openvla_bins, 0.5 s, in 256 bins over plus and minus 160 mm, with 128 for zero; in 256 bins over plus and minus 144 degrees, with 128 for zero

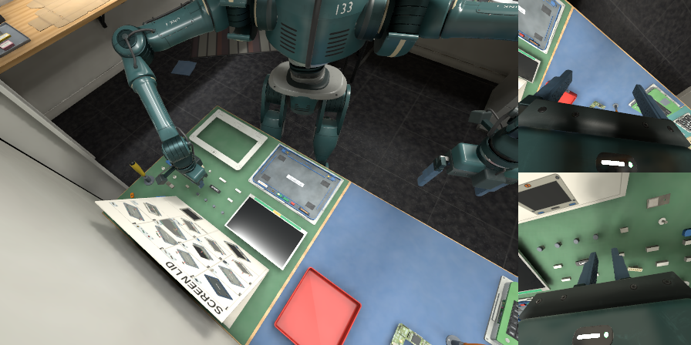R -218 34 845, 5 47 88, -81 -50 31, 25. L 433 28 540, 5 47 88, 97 18 -15, 110. Base. Camera 802, -4 -47 -88

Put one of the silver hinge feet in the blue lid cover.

53 128 139 128 128 128 59 128 129 130 128 128 128 255 128 128 128
